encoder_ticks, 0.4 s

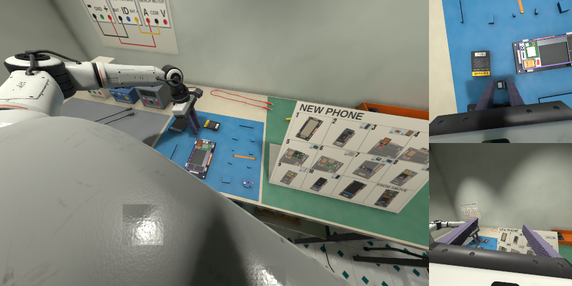R joints 10 47 65 137 -61 84 17, 314 -279 470, 69 72 -7, 67 -67 -31, 128. L joints 73 71 -90 93 -85 65 -51, 457 376 16, 9 -23 -97, -94 -35 0, 31. Torso joints 386. Base. Head 35 53. Camera 130 42 523, 49 34 -80, 58 -82 0
2156,2577,2783,3608,1351,3007,2243,128,2876,2860,1023,3112,1076,2782,1472,31,386,0,0,2048,2448,2656

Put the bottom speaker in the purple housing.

2156,2577,2783,3608,1351,3007,2243,128,2876,2860,1023,3112,1077,2782,1472,25,386,0,0,2048,2446,2656
